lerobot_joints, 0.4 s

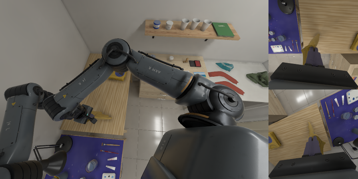R joints 96 1 -109 81 -72 9 152, 479 34 454, 0 0 -100, -31 95 0, 3. L joints 86 1 -95 39 -84 2 -35, 620 78 454, -1 0 -100, 30 -95 0, 3. Torso joints 734. Base. Head -56 65. Camera 194 -50 1066, 24 -35 -90, -83 -56 0
{"right_j1.pos": 95.6, "right_j2.pos": 1.0, "right_j3.pos": -108.8, "right_j4.pos": 80.8, "right_j5.pos": -72.3, "right_j6.pos": 8.6, "right_j7.pos": 152.3, "right_grip.pos": 3, "left_j1.pos": 86.0, "left_j2.pos": 1.2, "left_j3.pos": -94.9, "left_j4.pos": 38.5, "left_j5.pos": -84.2, "left_j6.pos": 1.5, "left_j7.pos": -34.7, "left_grip.pos": 3, "t1.pos": 734.5, "forward.pos": 0.0, "left.pos": 0.0, "turn_left.pos": 0.0, "pan.pos": -55.9, "tilt.pos": 64.8}

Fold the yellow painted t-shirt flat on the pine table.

{"right_j1.pos": 95.0, "right_j2.pos": 0.8, "right_j3.pos": -109.4, "right_j4.pos": 80.4, "right_j5.pos": -71.7, "right_j6.pos": 8.2, "right_j7.pos": 152.2, "right_grip.pos": 2, "left_j1.pos": 85.4, "left_j2.pos": 0.9, "left_j3.pos": -95.4, "left_j4.pos": 37.7, "left_j5.pos": -83.5, "left_j6.pos": 1.7, "left_j7.pos": -35.1, "left_grip.pos": 2, "t1.pos": 767.0, "forward.pos": 0.0, "left.pos": 0.0, "turn_left.pos": 0.0, "pan.pos": -55.9, "tilt.pos": 64.8}
